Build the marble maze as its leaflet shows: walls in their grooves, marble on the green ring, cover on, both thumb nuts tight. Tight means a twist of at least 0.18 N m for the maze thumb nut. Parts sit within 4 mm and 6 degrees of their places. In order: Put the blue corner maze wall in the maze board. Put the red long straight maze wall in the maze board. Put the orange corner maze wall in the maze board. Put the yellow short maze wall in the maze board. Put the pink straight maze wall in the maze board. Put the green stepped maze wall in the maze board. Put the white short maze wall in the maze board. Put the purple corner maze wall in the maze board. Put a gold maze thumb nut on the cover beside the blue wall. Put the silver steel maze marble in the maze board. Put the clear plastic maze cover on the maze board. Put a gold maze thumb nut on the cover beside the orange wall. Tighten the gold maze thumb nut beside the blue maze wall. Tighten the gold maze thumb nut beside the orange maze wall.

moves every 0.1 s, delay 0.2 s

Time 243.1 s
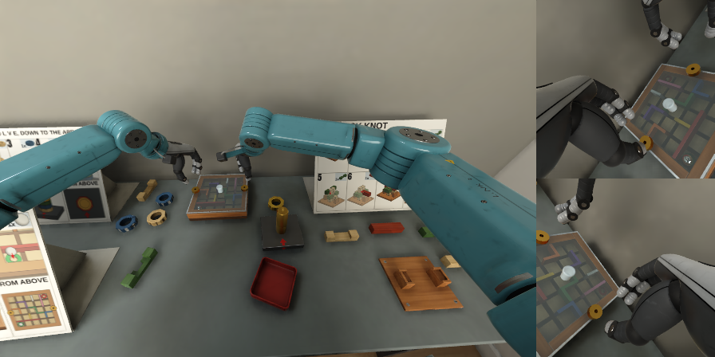C541 R479588359500600501464500593036t515521624i523573625m506572625e557544314 L437587354500600501473501404036t515479624i524428626m507428625e392546270 E486541

R530477479499489499500 L518484478499495500500
R525480483499491499500 L514488483500497500500
R519485486499493500500 L508494491500498500500
R514488490499494500500
R508494494 L501500500
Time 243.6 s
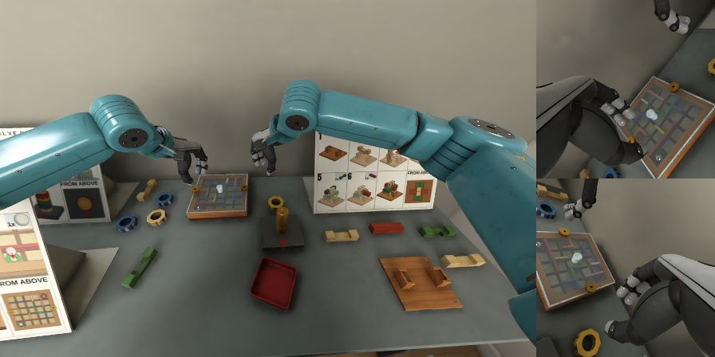C541 R494575349500600501447500585036t515521624i523573625m506572625e577539311 L447578341500600501482501402036t515479624i524428626m507428625e390542268 E486541

R503498498 L500500500
hold
hold
hold
hold
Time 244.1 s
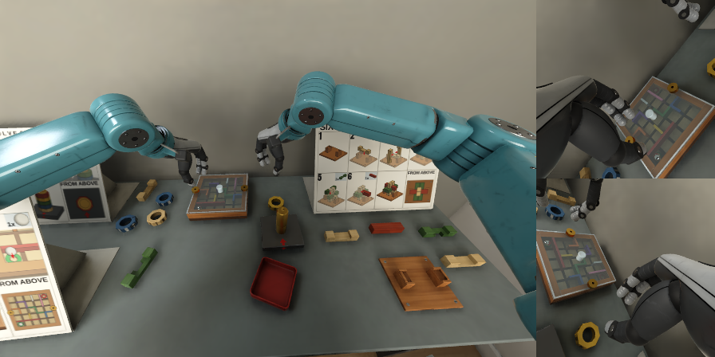C541 R497572346500600500443500582036t515521624i523573625m506572625e581538310 L447577341500600500482500402036t515479624i524428626m507428625e390541268 E486541

hold
hold
hold
hold
hold
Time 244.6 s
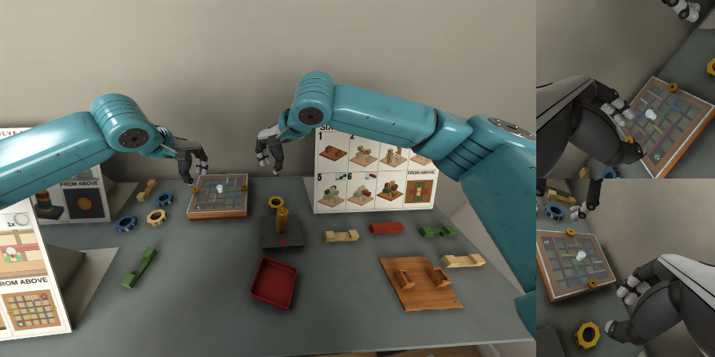C541 R497572346500600500443500583036t515521624i523573625m506572625e581538310 L447577341500600500482500402036t515479624i524428626m507428625e390541268 E486541

done
